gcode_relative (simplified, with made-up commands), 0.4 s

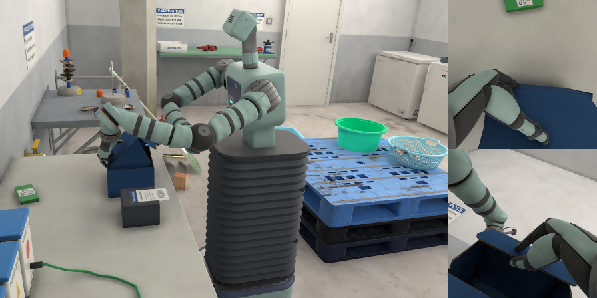R 462 188 171, 85 47 -24, 28 -1 96, 6, tips 10 25 106, 13 48 107, 6 38 52. L 604 215 135, -38 -75 -53, -54 -29 79, 61, tips 12 11 103, 11 -89 103, 5 -37 62. Base. Camera 622 1556 668, -28 -89 -36, -96 28 6

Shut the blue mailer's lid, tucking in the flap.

T1 G91 G1 X3.1 Y-0.4 Z-12.3 A0.3 B9.8 C-0.2 S32.2
T1 M100 (thumb) 1.5 -20.5 -0.9
T1 M100 (index) -0.5 26.9 -5.2
T1 M100 (middle) 0.0 -1.0 6.1
T2 G91 G1 X0.0 Y0.0 Z0.0 A0.0 B0.0 C0.0 S56.0
T2 M100 (index) 1.2 0.1 0.1
